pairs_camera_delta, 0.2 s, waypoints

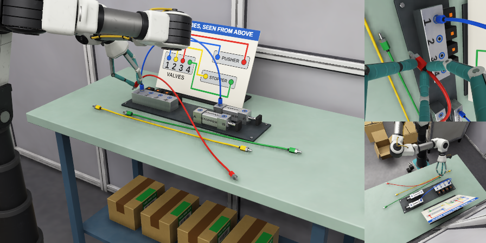R -165 -151 1721, 39 65 66, 88 -47 -6, 12, tips 0 -20 199, 8 3 199, -7 3 199. Base. Camera 759, -3 -90 -44

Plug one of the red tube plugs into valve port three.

position x=+31 y=-6 z=+18 rotation rx=+0.3 ry=-0.5 rz=-11.4 grip=-12 thumb thumb_x=+0 thumb_y=+0 thumb_z=+0 index index_x=-12 index_y=-2 index_z=-4 middle middle_x=+13 middle_y=-1 middle_z=-4 | base forward=+0 left=+0 turn_left=+0.0
